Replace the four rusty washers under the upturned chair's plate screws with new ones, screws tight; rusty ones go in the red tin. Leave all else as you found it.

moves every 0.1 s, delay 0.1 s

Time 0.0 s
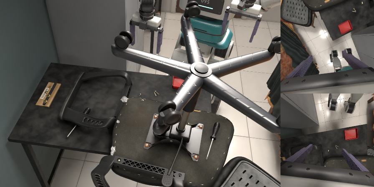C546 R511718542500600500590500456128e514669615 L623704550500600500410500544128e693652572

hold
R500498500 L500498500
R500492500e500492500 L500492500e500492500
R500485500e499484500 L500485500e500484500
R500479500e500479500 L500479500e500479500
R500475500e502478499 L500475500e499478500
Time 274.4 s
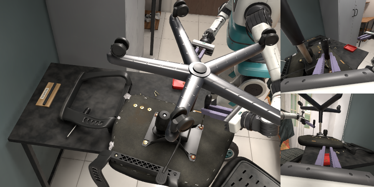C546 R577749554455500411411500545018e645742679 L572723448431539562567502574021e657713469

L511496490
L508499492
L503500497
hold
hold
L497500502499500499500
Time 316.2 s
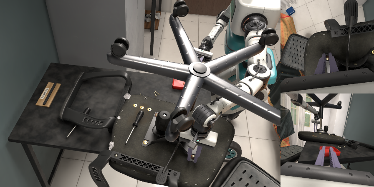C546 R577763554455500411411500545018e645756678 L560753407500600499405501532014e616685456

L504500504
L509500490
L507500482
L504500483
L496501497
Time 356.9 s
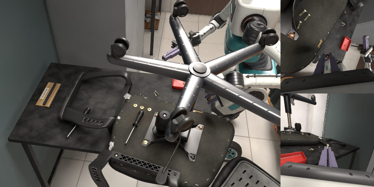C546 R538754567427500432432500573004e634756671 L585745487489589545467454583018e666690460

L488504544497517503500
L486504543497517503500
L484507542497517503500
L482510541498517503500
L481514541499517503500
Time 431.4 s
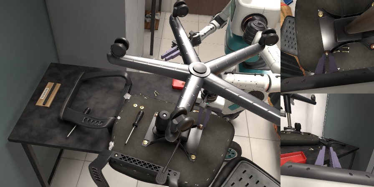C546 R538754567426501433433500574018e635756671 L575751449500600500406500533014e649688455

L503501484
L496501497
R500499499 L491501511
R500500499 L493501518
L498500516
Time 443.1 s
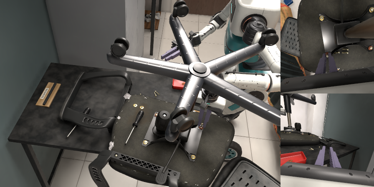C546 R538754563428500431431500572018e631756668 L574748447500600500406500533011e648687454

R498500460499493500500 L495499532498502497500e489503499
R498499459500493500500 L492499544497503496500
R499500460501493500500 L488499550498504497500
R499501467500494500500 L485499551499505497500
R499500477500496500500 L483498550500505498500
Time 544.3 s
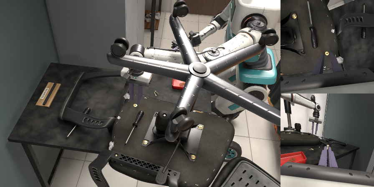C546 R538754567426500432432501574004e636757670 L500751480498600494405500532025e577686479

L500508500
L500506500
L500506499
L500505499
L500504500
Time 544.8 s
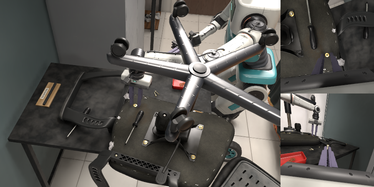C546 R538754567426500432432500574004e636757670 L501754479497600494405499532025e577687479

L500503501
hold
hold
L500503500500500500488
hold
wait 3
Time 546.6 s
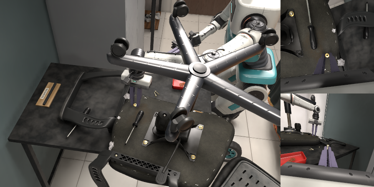C546 R538754567426500432432501574004e636757670 L501753479497600494405499532017e577686479

L511489490506504501500
L521493483508504502500
L529493479508502502500
L534495476505499500500
L537499475500497497500
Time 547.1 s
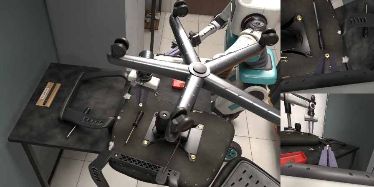C546 R538754567426500432432501574004e636757670 L509747473494600504407493536017e588686469

L533503478497497495500
L525506483496498496500
L516507489497499498500
hold
L501501499499500499500
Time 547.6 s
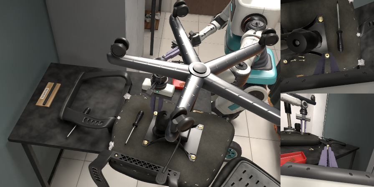C546 R538754567426500432432500574004e636757670 L525749462499600501405499533017e601686461

hold
hold
L501502503
L501505506
L501507505
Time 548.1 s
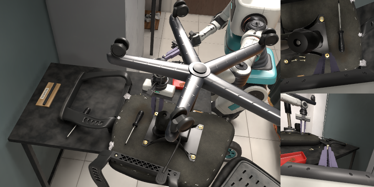C546 R538754567426500432432501574004e636757670 L525750463500600500405500533017e600686462

L501507503
L501506501
L500504500
hold
L500501500
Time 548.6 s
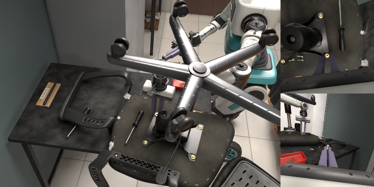C546 R538754567426500432432501574004e636757670 L525753464500600500405500533017e600687461

hold
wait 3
L500501500
L500502500
L500503500
hold
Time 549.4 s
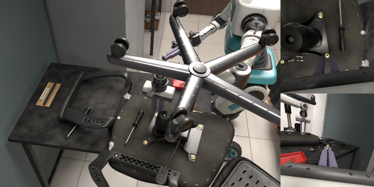C546 R538754567426500432432500574004e636757670 L525754464500600500405500533017e601687461

hold
R499500486500498500500 L500501500500500500510
R498500472500495500500 L500501500500500500503
R498499463500494500500
R498500460500493500500
R498500458500493500500 L500498500
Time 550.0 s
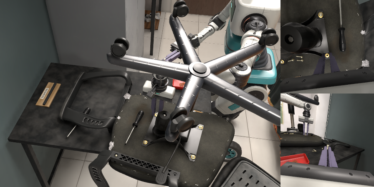C546 R537754554431500427427500569004e628756662 L525754464500600500405500533020e600687461

R498500460500493500500 L500495500
R499499467501494500500 L500489500
R499500477501496500500 L500486502
R500500488500498500500 L502490514500501500500
L505496529500503500500
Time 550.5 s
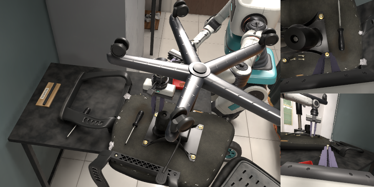C546 R536754537439500421421500561004e621753652 L525750465500600500405500533020e600686461

L507498539500505500500e501497499
L508498544500506500500e498497500
R500500500 L508498546501506500500e495499501
L508498547501506499500e492500503
L508498546500506499500e490500505
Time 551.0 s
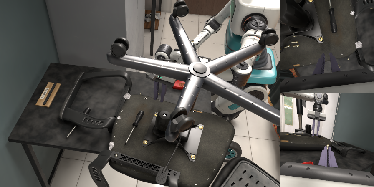C546 R536754537439500421421500561004e621753651 L529748488499600500409499542020e599686462

L508497546500506500500e488500506
L508497546501506500500e486500508
L508498546501505500500e484499510
L509498546501505499500e481499512
L509498546501506499500e480499515
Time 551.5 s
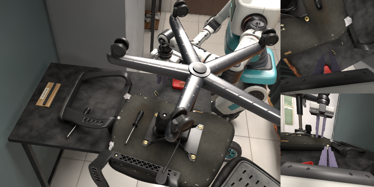C546 R536754537439500421421500561004e621753652 L533746514499600500414500551020e591685467

L508498546500506500500e479500517
L507498544500506500500e480499519
L506498536501505500500e483498516
L505498526501503500500
L503499513
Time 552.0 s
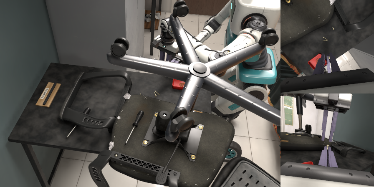C546 R536754537439500421421500561004e621753652 L537745536500600500420500560020e580685476

hold
hold
hold
hold
L500506500500501500500
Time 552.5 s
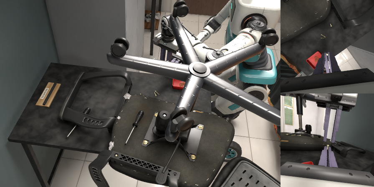C546 R536754537439500421421500561004e621753652 L537745538500600500420500560020e580685476

L500510499
L500511499
L500508500
L500506500
L500504500
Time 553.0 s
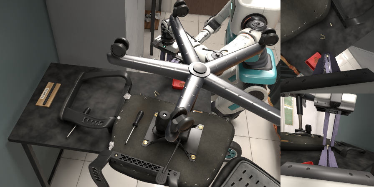C546 R536754537439500421421500561004e621753652 L538750538500600500421500561020e580686476

hold
hold
L500500500
hold
L500500500500500500486
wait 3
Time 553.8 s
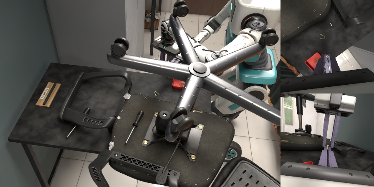C546 R536754537439500421421500561004e621753652 L538750538500600500421500561012e580686476

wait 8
R500500500500500500514
hold
hold
hold
hold
hold
hold
hold
L500494500
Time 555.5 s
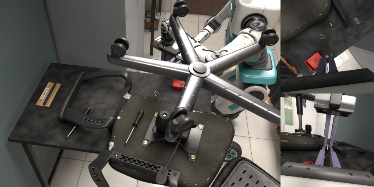C546 R536754537439500421421500561018e621753652 L538750538500600500421500561011e580686476

L500484500
L498481492500498499500
L494487478500495498500
R500500507500501500500 L490492466500493498500
R501500520500503500500 L489494458499492499500
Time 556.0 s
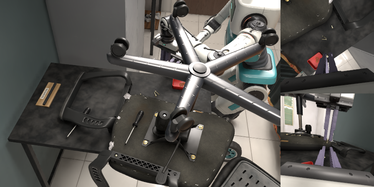C546 R536754537439499421421500561018e621753653 L536744532502600501418501557011e583685473

R501501532500505500500 L489494454498492501500
R502501538500506500500 L489496452498493501500
R502500541500507500500 L490498452498494501500
R501499542500507500500 L491500452498495501500
R501499537500506500500e520504519 L491501452499495502500e517497489
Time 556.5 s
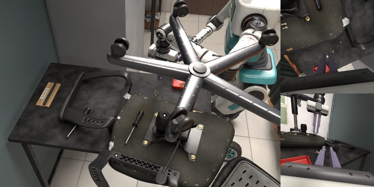C546 R537754554432500427427500568018e628755664 L531741508501600499411502546011e591685467

R501500528500505500500 L492504453500495502500
R501500517500503500500 L492506453500496501500
R500500507 L493508453500496500500
L493509453500496500500
L494510453500496500500
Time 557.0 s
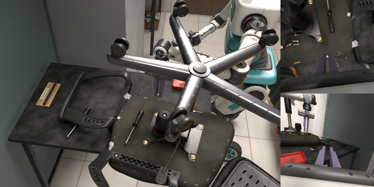C546 R537754567427500432432500573018e635756671 L526744480500600499407500538011e599685462

L495509459500496500500
L495507469500497500500
L497505481
hold
L500500499
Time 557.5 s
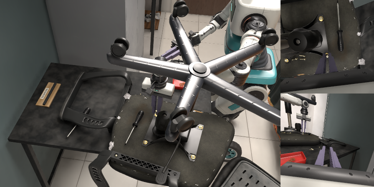C546 R537754567427500432432500573018e635756671 L524748462500600500406500533011e599686462

hold
hold
L501501503
L502502504501499501500
L502503503
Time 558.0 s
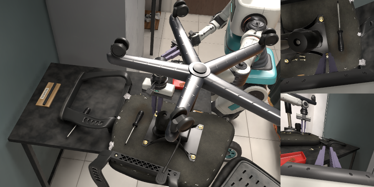C546 R537754567427500432432500573018e635756671 L525749463500600500406500533011e599686462

L501503501
hold
L500501500
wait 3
L500501500
L500502500
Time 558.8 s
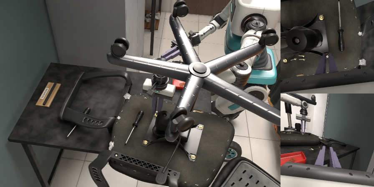C546 R537754567427500432432500573018e635756671 L525750463499600501405499532011e600686461

L500502500
L500502500
L500502500
L500502500
hold
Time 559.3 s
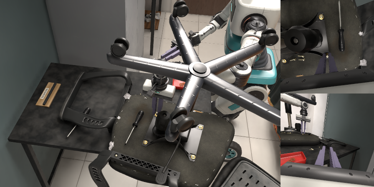C546 R537754567427500432432500573018e635756671 L525751463500600501405499532011e600686461

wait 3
L500501500
hold
hold
L500500501
hold
L500500501500500500510
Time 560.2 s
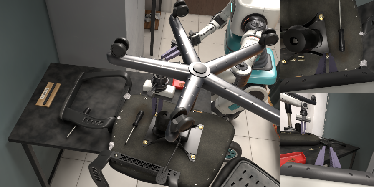C546 R537754567427500432432500573018e635756671 L525751463499600500405499532011e601686461

L500500501500500500503
hold
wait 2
L500501500
L499502500
L495502504
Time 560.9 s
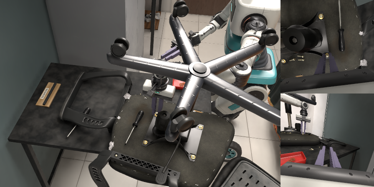C546 R537754567427500432432500573018e635756671 L525752464499600500405499532014e600686462

L491501506
L488501500
L489501493
L500500492
L513500499
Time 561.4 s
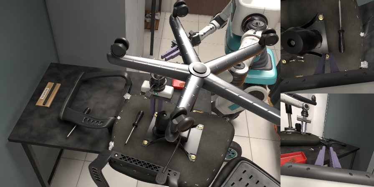C546 R538754567427500432432500573018e635756671 L524752462501600500405501532015e599687462

L517500507
L513500511
L499500508
L487500501e480499509
L484500493e481498509
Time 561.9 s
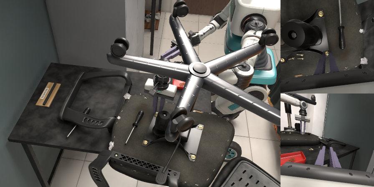C546 R537754567427500432432500573018e635756671 L525752466499600500405499532014e600686462

L487500489e488498505
L500500492
L513500499
L516500507
L513500511
